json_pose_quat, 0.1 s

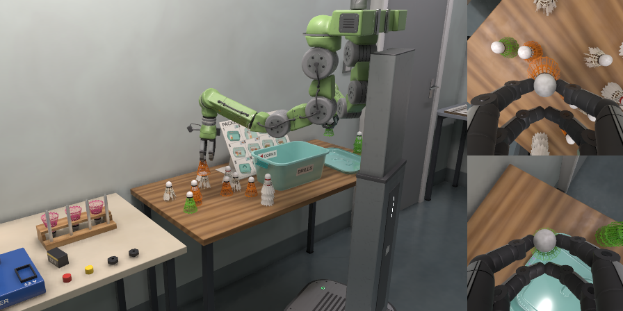R 368 -596 172, 14 -45 -88, -96 -28 -1, 19, tips 18 -17 146, 18 18 146, -18 5 142, -18 -7 142. L 528 300 200, 6 4 -100, 51 -86 0, 19, tips 18 17 147, 18 -18 147, -18 -7 142, -18 6 143. Base. Camera -568 1626 791, 55 -77 -32, -81 -58 -1
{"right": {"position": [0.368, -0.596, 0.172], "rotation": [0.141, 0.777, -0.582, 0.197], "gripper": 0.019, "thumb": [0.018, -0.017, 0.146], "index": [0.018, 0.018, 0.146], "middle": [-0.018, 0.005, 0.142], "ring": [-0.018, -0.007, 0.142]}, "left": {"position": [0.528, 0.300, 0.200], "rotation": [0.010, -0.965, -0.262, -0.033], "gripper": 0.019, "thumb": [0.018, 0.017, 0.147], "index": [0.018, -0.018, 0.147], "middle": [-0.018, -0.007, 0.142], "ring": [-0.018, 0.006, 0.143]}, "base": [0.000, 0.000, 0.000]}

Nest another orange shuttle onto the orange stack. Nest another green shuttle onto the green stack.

{"right": {"position": [0.320, -0.611, 0.193], "rotation": [0.157, 0.735, -0.634, 0.182], "gripper": 0.004, "thumb": [0.018, -0.006, 0.142], "index": [0.018, 0.002, 0.140], "middle": [-0.018, 0.001, 0.140], "ring": [-0.018, -0.003, 0.141]}, "left": {"position": [0.529, 0.299, 0.200], "rotation": [0.010, -0.964, -0.263, -0.034], "gripper": 0.004, "thumb": [0.018, 0.005, 0.142], "index": [0.017, -0.001, 0.140], "middle": [-0.018, -0.002, 0.141], "ring": [-0.018, 0.002, 0.141]}}
